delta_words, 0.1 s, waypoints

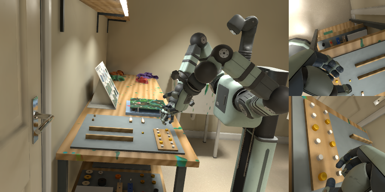R 163 448 1220, -1 100 0, -71 -1 -70, 14, tips 14 20 90, 14 58 92, 6 36 62, -8 34 55. L 101 233 872, -61 24 76, -15 -97 19, 25, tips 12 -21 105, 18 -58 106, 4 -58 106, -10 -58 102. Base. Camera 500, 2 24 97, 100 -9 0

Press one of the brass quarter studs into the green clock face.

R right 2 down 20 near 3 ccw 1i500500500m500500500r500500500 L right 0 open 1t500500500i500500500m500500500r499500500 B500499500
